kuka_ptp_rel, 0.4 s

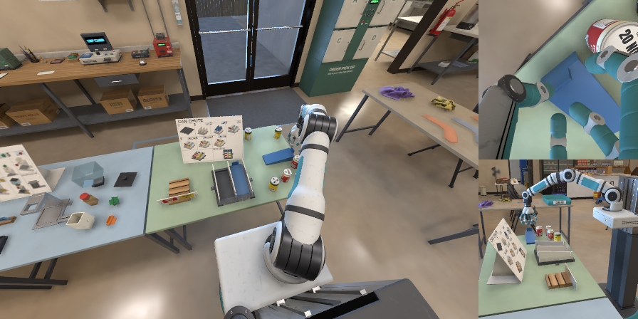R joints 33 62 58 0 61 -117, 648 -383 121, 0 0 -100, 10 99 0, 24, tips 0 -20 147, 53 -17 147, 12 16 147, -12 17 147, -53 -17 147. Torso joints 718. Base. Camera 17 165 879, 61 -16 -77, -26 -97 0

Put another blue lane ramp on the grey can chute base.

PTP_REL {A1 0.13, A2 2.00, A3 -1.13, A4 0.07, A5 -0.81, A6 -4.09}
GRIP(24.1)
